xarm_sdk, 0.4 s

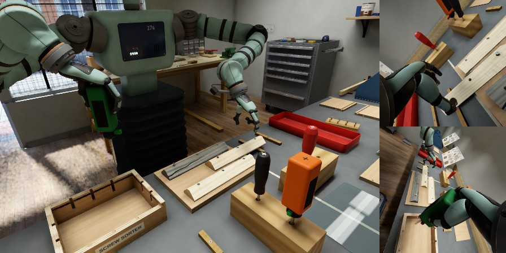R 428 -279 1082, -8 4 -100, 54 84 -1, 36, tips 22 16 104, 16 65 105, 3 64 105. L 469 169 909, 0 0 -100, -100 -3 0, 44, tips 13 -2 99, 13 -80 101, 5 -37 73. Base. Camera 933 -387 1251, -75 51 -43, 58 81 -5
right.set_servo_cartesian([428.4, -279.4, 1081.8, -179.5, -5.3, 147.0])
right.set_gripper_position(377)
right.move_thumb(21.6, 16.1, 104.2)
right.move_index(16.3, 64.5, 105.3)
right.move_middle(3.3, 64.4, 104.8)
left.set_servo_cartesian([468.7, 169.2, 909.2, 179.9, 0.1, -88.2])
left.set_gripper_position(462)
left.move_thumb(13.4, -1.7, 99.2)
left.move_index(13.3, -79.5, 100.9)
left.move_middle(4.8, -36.7, 72.7)
base.move(0.0, 0.0, 0.0)

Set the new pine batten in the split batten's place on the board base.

right.set_servo_cartesian([428.3, -279.3, 1082.9, -179.5, -5.3, 147.0])
right.set_gripper_position(223)
right.move_thumb(21.0, 40.1, 97.2)
right.move_index(16.6, 46.5, 101.7)
right.move_middle(3.1, 58.4, 102.9)
left.set_servo_cartesian([468.6, 169.3, 909.3, 179.9, 0.1, -88.2])
left.set_gripper_position(850)
left.move_thumb(12.6, 10.3, 102.9)
left.move_index(18.2, -89.0, 103.8)
left.move_middle(3.2, -86.6, 104.4)
base.move(0.0, 0.2, 0.0)
